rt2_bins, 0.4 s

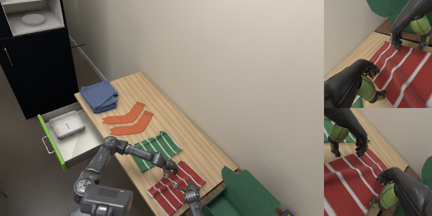R 546 -76 877, -3 6 -100, 94 33 0, 54, tips 15 12 124, 21 81 125, 4 81 125, -12 82 121, -28 84 109. L 551 79 878, -2 -7 -100, -94 35 0, 54, tips 15 -12 124, 21 -81 125, 4 -82 125, -13 -82 122, -28 -84 109. Base. Camera -93 -260 2217, 54 44 -72, 72 -68 14

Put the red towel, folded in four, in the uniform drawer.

0 131 130 107 128 128 128 111 128 128 128 128 128 128 128 128 128 128 128 128 128 128 128 129 126 111 128 128 128 111 128 128 128 128 128 128 128 128 128 128 128 128 128 128 128 128 128 128
